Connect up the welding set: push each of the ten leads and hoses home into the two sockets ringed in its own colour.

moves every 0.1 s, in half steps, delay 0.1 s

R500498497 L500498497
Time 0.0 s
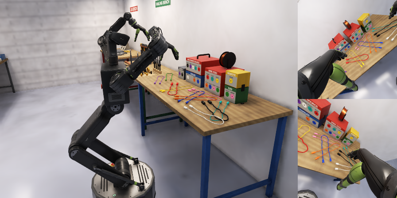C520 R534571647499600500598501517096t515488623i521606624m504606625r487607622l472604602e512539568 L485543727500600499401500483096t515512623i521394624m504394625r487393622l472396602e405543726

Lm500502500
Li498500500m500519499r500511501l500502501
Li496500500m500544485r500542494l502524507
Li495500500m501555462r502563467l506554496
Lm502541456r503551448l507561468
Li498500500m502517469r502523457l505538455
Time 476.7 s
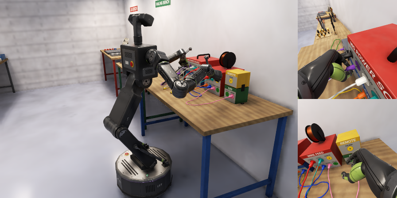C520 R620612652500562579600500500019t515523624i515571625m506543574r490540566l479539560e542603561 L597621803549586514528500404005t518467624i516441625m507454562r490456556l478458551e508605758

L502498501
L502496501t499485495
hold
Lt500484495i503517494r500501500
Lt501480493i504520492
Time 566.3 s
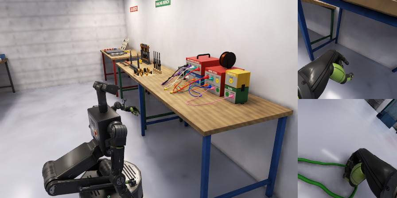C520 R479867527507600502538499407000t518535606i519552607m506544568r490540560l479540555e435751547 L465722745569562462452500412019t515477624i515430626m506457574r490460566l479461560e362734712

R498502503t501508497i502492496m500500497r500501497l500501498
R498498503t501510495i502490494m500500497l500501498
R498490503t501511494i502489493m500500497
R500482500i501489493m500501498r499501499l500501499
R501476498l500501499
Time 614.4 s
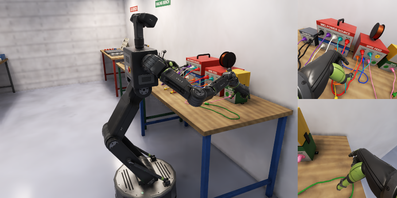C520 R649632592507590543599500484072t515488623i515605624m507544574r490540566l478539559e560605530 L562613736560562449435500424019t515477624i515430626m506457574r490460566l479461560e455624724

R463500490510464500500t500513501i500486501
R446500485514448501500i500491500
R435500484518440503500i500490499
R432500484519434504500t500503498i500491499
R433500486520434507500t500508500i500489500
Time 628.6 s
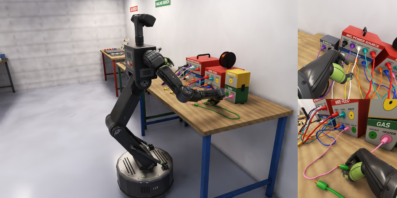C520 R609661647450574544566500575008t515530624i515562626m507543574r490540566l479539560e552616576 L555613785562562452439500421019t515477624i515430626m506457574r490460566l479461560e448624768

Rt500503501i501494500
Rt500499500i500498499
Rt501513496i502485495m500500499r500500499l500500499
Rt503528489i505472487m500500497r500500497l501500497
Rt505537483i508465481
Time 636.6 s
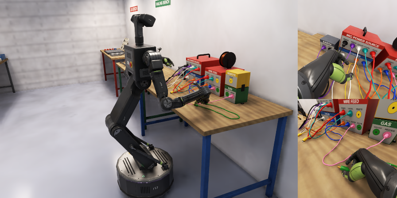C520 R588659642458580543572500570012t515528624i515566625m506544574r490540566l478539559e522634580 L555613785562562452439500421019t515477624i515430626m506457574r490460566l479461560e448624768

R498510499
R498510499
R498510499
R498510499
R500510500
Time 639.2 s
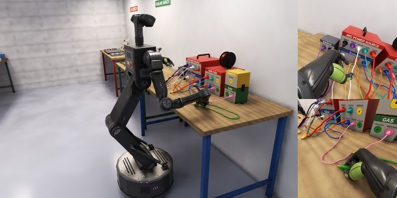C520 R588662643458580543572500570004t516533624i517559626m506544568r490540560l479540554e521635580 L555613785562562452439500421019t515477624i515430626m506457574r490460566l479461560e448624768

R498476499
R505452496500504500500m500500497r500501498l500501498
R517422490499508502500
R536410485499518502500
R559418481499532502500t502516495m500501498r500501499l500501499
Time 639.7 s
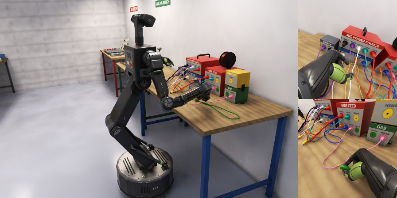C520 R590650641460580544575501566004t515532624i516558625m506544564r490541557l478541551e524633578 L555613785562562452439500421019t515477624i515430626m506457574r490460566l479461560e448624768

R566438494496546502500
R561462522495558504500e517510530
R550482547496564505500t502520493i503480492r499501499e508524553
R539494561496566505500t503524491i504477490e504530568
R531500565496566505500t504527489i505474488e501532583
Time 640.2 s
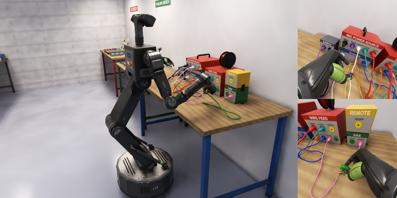C520 R607638647482581556597505523005t515533624i516558625m506545562r490542556l478542551e530633583 L555613785562562452439500421019t515477624i515430626m506457574r490460566l479461560e448624768

R523502567496568505500t504530487i506471485
R516506566498568506500t505533485i507468483
R510510564498568506500t505534484i507467482e503514587
R502512564498568506500e518502563
R499514562501570506500e529494559
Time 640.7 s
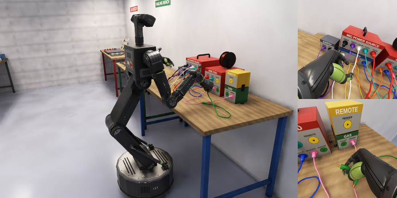C520 R613641665513582556592511462004t515533624i516558625m506545562r490543556l478542551e530640607 L555613786562562452439500421019t515477624i515430626m506457574r490460566l479461560e448624768

R498514560502570504500e536488566
R499514562502570504500e540480577
R505518561504568505500e530476597
R511522563504566505500t504531486i506469484r500501500e527468605
R521524555502550504500t504524491i505476489e540462577
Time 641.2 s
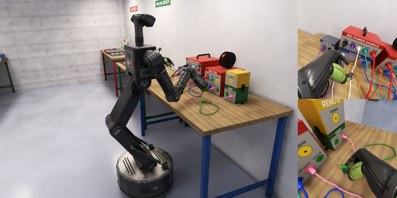C520 R615646682541582540550516415004t515533624i516558625m506545562r490543556l478542551e539637627 L555613786562562452439500421019t515477624i515430626m506457574r490460566l479461560e448624768

R541526538502526501500e554460535
R549522518t504527488i505472486e550466510
R538510509t504531486i506469484e535474503
R519502504t505534484i507467482e520484503
R506498502t505531486i506469484
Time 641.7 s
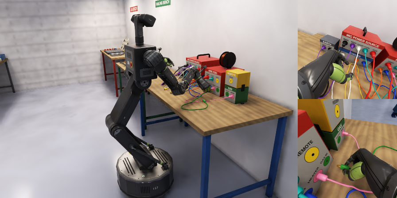C520 R625651689547582533534517407004t515533624i517558625m506545562r490543556l478542551e550627638 L555613785562562452439500421019t515477624i515430626m506457574r490460566l479461560e448624768

Rt504523491i504476489r500500499
Rt503515495i503484494m500500499
hold
Rm500500501
Rm500500501
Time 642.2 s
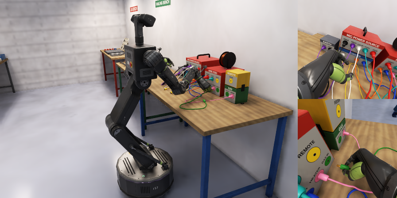C520 R625651690547582533534518408005t516533624i516559626m506545561r490543555l478542551e551626638 L555613786562562452439500421019t515477624i515430626m506457574r490460566l479461560e448624768

R498498496
hold
hold
R500498497
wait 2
R504498498
R512496501500500497500
R522496504502498494500
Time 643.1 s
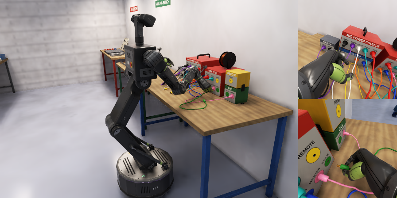C520 R626652690547582533534517408005t516533624i517559626m506545562r490543555l478542550e551626638 L555613786562562452439500421019t515477624i515430626m506457574r490460566l479461560e448624768

R530494507503496492500
R531496505502496494500
R526496505502498497500
R518496503502498497500e513488502
R509496502e514490498
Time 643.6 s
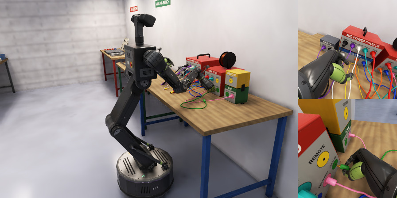C520 R634651692550579535537517409005t516533624i517559626m506545562r490543555l478542550e554624639 L555613786562562452439500421019t515477624i515430626m506457574r490460566l479461560e448624768

R504498498e510494497
hold
hold
hold
R500498497499504504500
R501496498498508506500e513484512
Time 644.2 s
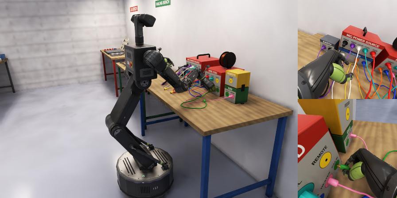C520 R635651692550579536538517409005t516533624i517559626m506545562r490543555l478542550e555623638 L555613786562562452439500421019t515477624i515430626m506457574r490460566l479461560e448624768

hold
R504498498e513488500
R504498498e510488500
R506496499e506492502
hold
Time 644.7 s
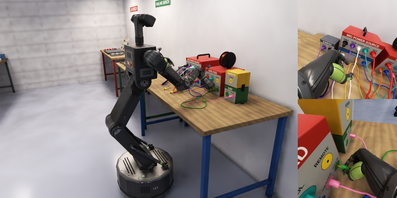C520 R636651692549580533534517408005t516533624i517559626m506545562r490543555l478542550e558620640 L555612786562562452439500421019t515477624i515430626m506457574r490460566l479461560e448624768

Rt505520493i503480492
Rt505523491i503477490
Rt505527489i504474487
Rt505529487i503470485
Rt507532485i502467481
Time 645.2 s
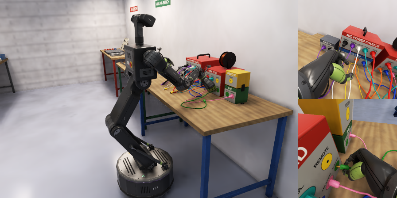C520 R636651692549581533534517408003t515534624i520558626m506545562r490543555l478542550e558619640 L555613786562562452439500421019t515477624i515430626m506457574r490460566l479461560e448624768

Rt509534484i505466481
Ri506467482
hold
hold
hold
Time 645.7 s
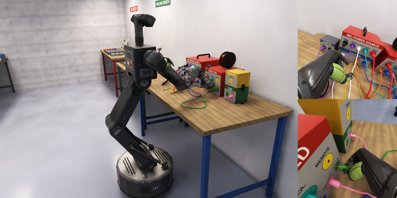C520 R636651692549580533534517408004t514533624i516558625m506545562r490543555l478542550e558619640 L555613786562562452439500421019t515477624i515430626m506457574r490460566l479461560e448624768

hold
hold
hold
R498498496
R494498495
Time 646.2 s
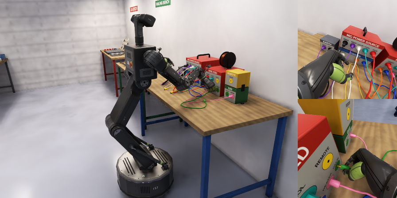C520 R636651692549581533534517408004t515533624i516558625m506545562r490543555l478542550e558619640 L555613786562562452439500421019t515477624i515430626m506457574r490460566l479461560e448624768

R492498494
R494500495t504528488i505474487
Rt502519493i503481493m500500499
Rt501515495i502485495
Ri503485494
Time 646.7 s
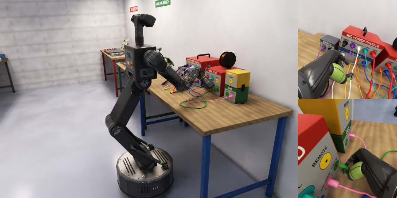C520 R635651692549580533534517408004t519533624i516558625m506545562r490543555l478542550e558620639 L555613786562562452439500421019t515477624i515430626m506457574r490460566l479461560e448624768

Ri503483493m500500501
hold
hold
hold
Rt500516495i503484494
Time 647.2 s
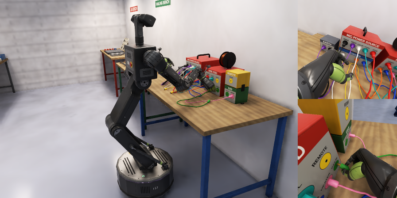C520 R635651692549580533534517408004t519533624i516558625m506545563r490543555l478542550e558620639 L555613786562562452439500421019t515477624i515430626m506457574r490460566l479461560e448624768

hold
hold
hold
hold
Rt499516495
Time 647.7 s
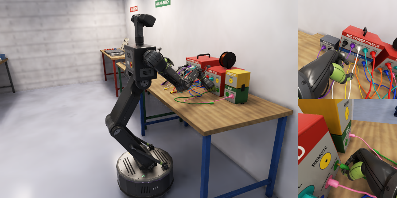C520 R635651692549580533534517408005t519532624i516558625m506545563r490543555l478542550e558620639 L555613786562562452439500421019t515477624i515430626m506457574r490460566l479461560e448624768

R500496497499494504500
R501496498497482508500
R503496500497480508500
R503498500498488506500
R504496501
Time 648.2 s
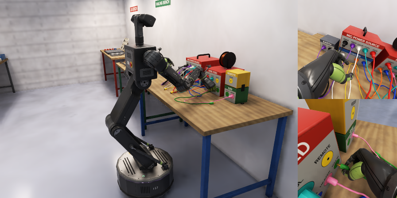C520 R635651692542583536543517411005t517532624i516558625m506545563r490543555l478542550e559620637 L555613786562562452439500421019t515477624i515430626m506457574r490460566l479461560e448624768

R504498501
R503498500
hold
Rt501520493i503480492
Rt501523491i504477490
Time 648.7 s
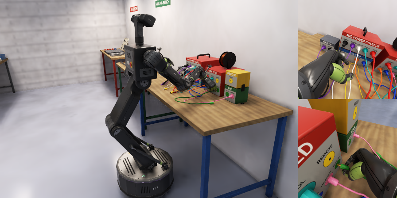C520 R636651693541584537543518412005t517532624i516558625m506545563r490543555l478542550e559619638 L555613786562562452439500421019t515477624i515430626m506457574r490460566l479461560e448624768

Rt502527489i505474488
Rt502525490i505476489
R494498495t503528488i506472487
R491496496t503531486i506469484
R492496494t502524490i505476489
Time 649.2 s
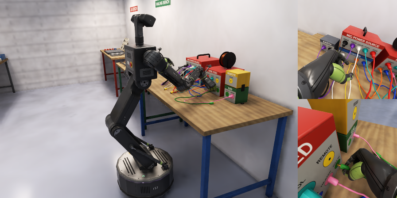C520 R635651692541584537543518412004t516533624i516558625m506545563r490543555l478542550e559620637 L555613786562562452439500421019t515477624i515430626m506457574r490460566l479461560e448624768

R495494496t501516495i503483494m500500499
Rt501515495i503484494
hold
hold
R500498497500506500500
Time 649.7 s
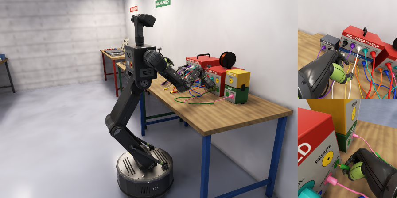C520 R635650692541584537543518412004t516533624i516559626m506545562r490543555l478542550e559620637 L555613786562562452439500421019t515477624i515430626m506457574r490460566l479461560e448624768

R501496498499510502500
R503496500
R504496501
R506498499
R506498499
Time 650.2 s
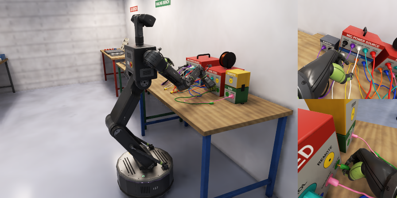C520 R636650693542584534539517410004t516533624i516559626m506545562r490543555l478542550e559619639 L555613786562562452439500421019t515477624i515430626m506457574r490460566l479461560e448624768

hold
Rt502519493i503480491m500500501
Rt503523491i504476489
Rt503526489i505473487
Rt504531486i506469484
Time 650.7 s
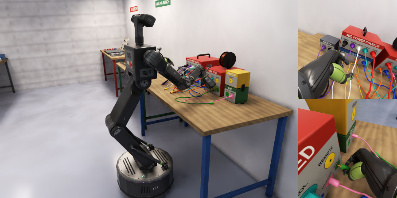C520 R636650692542584534539517410004t515533624i516558625m506545562r490543555l478542550e560618640 L555613786562562452439500421019t515477624i515430626m506457574r490460566l479461560e448624768

R497496498t505534484i507466482
R494496495
R492496494t505531486i506469484
R491496496t504523491i505476489m500500499
Rt503515495i503484494
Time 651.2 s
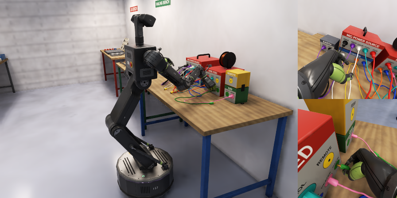C520 R635650692542584534539517410004t515533624i516558625m506545562r490543555l478542550e559619639 L555613786562562452439500421019t515477624i515430626m506457574r490460566l479461560e448624768

Rt502515495
R500496497
Rm500500501
hold
hold
R501498498498504506500e512482511
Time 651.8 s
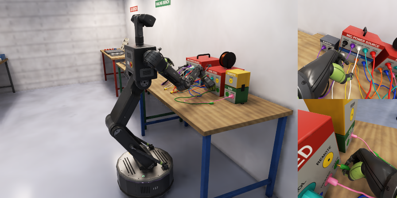C520 R635650692542584534539517410005t516532624i516558625m507545562r490543555l478542550e559619639 L555613786562562452439500421019t515477624i515430626m506457574r490460566l479461560e448624768

R503498500496508512500
R504498501498506509500t502518494i503482493e517474515
R504498501t501516495i502484494
R505496496
R504498498t502516495
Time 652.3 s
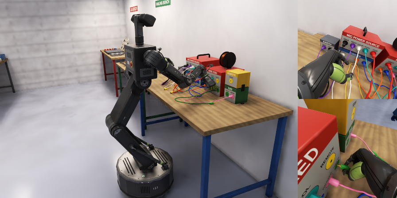C520 R636650692538587531535518408005t516533624i517558626m507545563r490543555l478542550e562615641 L555613786562562452439500421019t515477624i515430626m506457574r490460566l479461560e448624768

hold
Rt503518494i503482493
Rt504522492i504479491
Rt504525490i504476489
Rt505530487i506471485r500500501
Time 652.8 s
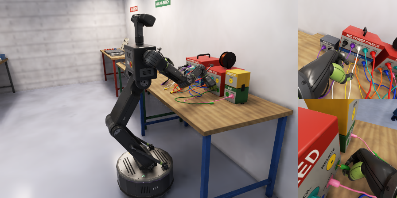C520 R636650692538587531535518408004t515533624i516558625m507545563r490543555l478542550e562614641 L555613786562562452439500421019t515477624i515430626m506457574r490460566l479461560e448624768

R498496499t505532485i504467482
R492498497t507534484i505466481
R492502494t507531486i506469484
R496506495t505523491i504477490m500500499r500501499
Rt504516495i503485494
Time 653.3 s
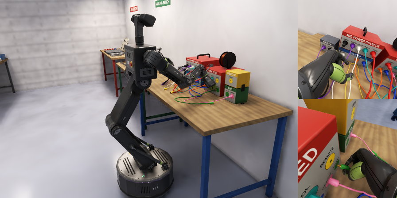C520 R635650692538587531535518408004t515533624i516558625m507545563r490543556l478542551e562615641 L555613786562562452439500421019t515477624i515430626m506457574r490460566l479461560e448624768

Rt502516495
Ri503484494
Rm500500501
hold
R500498497500494500500
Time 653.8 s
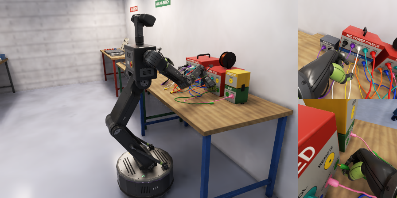C520 R635651692538587531535518408005t517532624i517558625m507545562r490544555l478542551e562615641 L555613786562562452439500421019t515477624i515430626m506457574r490460566l479461560e448624768

R501498496500490500500
R501498496
R501498498
R504498501
R504498501
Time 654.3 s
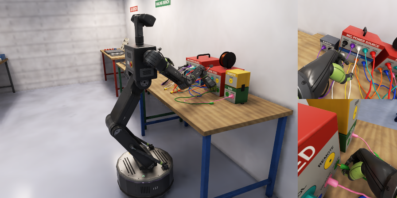C520 R636651692537587533539518410005t517532624i516558625m507545563r490544555l478542551e562616639 L555613786562562452439500421019t515477624i515430626m506457574r490460566l479461560e448624768

R503496500
Rt502520493i503481492r500499500
Rt502524491i504477490
Rt503527489i505474488
Rt504532486i506470485
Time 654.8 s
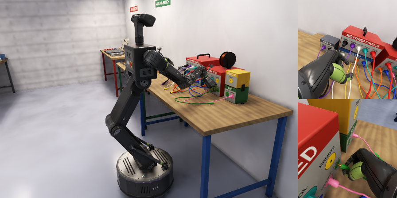C520 R636651692537587533539518409004t516533624i516558625m507545563r490543556l478542551e562615640 L555613786562562452439500421019t515477624i515430626m506457574r490460566l479461560e448624768

R497496498t505535483i507467482
R494496495
R494500495t503531486i506469484
R495502496t502523491i504476490m500500499r500501499
Rt501515495i503484494
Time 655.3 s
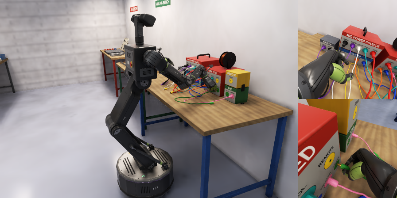C520 R636651692537587533539518410004t516534624i516558625m507545563r490543556l478542551e562616639 L555613786562562452439500421019t515477624i515430626m506457574r490460566l479461560e448624768

hold
hold
R500500497500504500500m500500501r499500500
R500500497500508500500
R501498498
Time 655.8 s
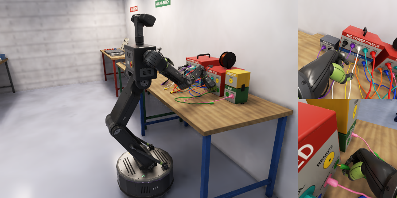C520 R635652692537587532538518409004t516533624i517559626m507545562r490544555l478542550e561616640 L555613786562562452439500421019t515477624i515430626m506457574r490460566l479461560e448624768

R503498500
R506496499500502500500
R506496499
hold
hold
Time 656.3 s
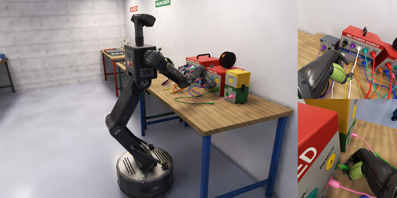C520 R637652692538587531535518408004t516533624i517559626m507545563r489543555l478542551e562615642 L555613786562562452439500421019t515477624i515430626m506457574r490460566l479461560e448624768

hold
hold
R500494500
R502490504t503516495e510488503
R505490506e512484504
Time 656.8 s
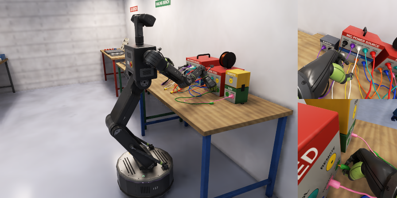C520 R637652692538587531535518408004t515533624i517559626m507545563r489543555l478542551e562614642 L555613786562562452439500421019t515477624i515430626m506457574r490460566l479461560e448624768

R511492506t504519493i503480492e511484506
R512494507t504523491i504477490e510484507
R514494508t505526489i504473487e510482507
Rt506529487i506470485
Rt506532485i507467483
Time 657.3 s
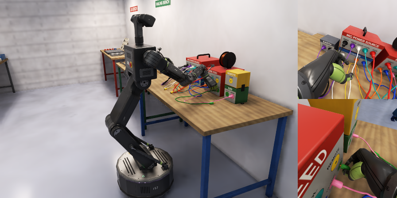C520 R638651694538587531534518408004t515534624i516559626m507545563r489543555l478542551e565611643 L555612786562562452439500421019t515477624i515430626m506457574r490460566l479461560e448624768

Rt506533484i507466481
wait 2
R504492501
R500490500
R502490501
R504492501
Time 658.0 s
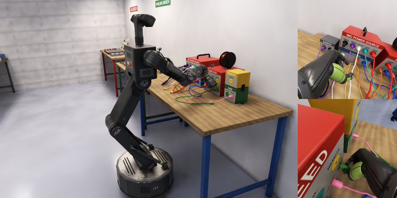C520 R638651693538587531534518408003t516534624i516559626m507545563r489543555l478542551e565611643 L555613786562562452439500421019t515477624i515430626m506457574r490460566l479461560e448624768

R509492504
R512492507
R514492511502498497500
R516492512e510482507
Rt505532485
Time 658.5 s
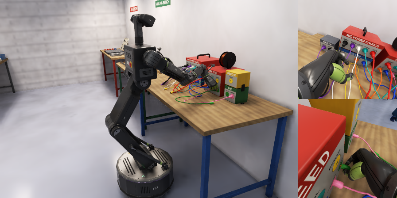C520 R639651694537588530534517408003t514535623i516560626m507545563r489543555l478542551e565610644 L554612785563562452439500421019t515477624i515430626m506457574r490460566l479461560e448624768

hold
hold
hold
R504492505
R497492500
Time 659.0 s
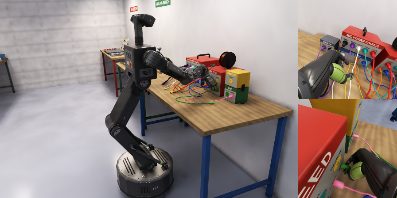C520 R639651694537588530534517407002t512536623i515560626m507545563r489543555l478542551e566608644 L554612785563562452439500421019t515477624i515430626m506457574r490460566l479461560e448624768

R492494497
R486494495
R480492493
R477494488
R475494487t502532484
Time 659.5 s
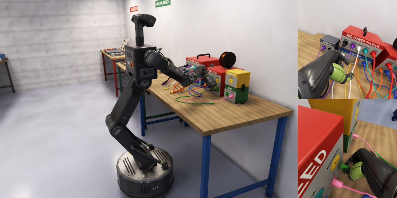C520 R638650694538587531535518408003t516535623i516560626m507545563r489543555l478542551e565611640 L555613786562562452439500421019t515477624i515430626m506457574r490460566l479461560e448624768

R480494487
R489500492t502526489i505471486
Rt502517493i503478491m500500499
Rt504513496i503482494
hold
